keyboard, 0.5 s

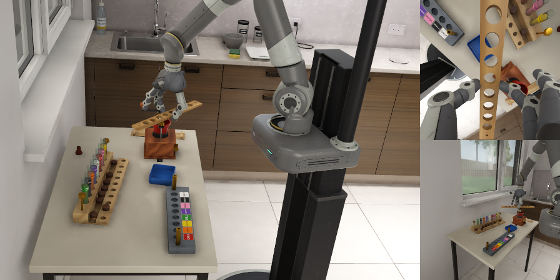R -84 809 1786, -3 100 2, -78 -4 62, 34, tips 0 -31 175, 30 95 176, 0 26 177, -30 95 176. Base. Camera 1059, 4 45 89, 100 -9 0

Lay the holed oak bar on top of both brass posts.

> d19 f27 s115 q18 x15
